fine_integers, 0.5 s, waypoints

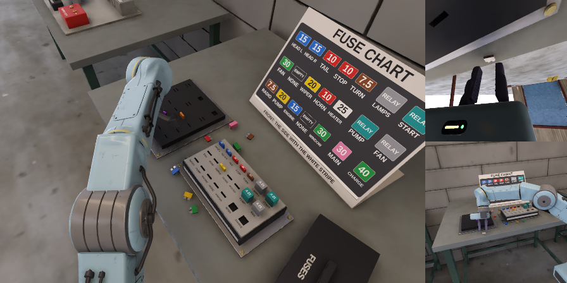R 345 566 27, -40 10 -91, -24 -97 1, 26. Base. Camera 253 67 585, 37 51 -78, 82 -57 2
34490,56583,2716,-30023,3750,6491,2581,0,0,0

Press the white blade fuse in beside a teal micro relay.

34499,56580,883,-29939,3834,6557,1782,-1,11,4
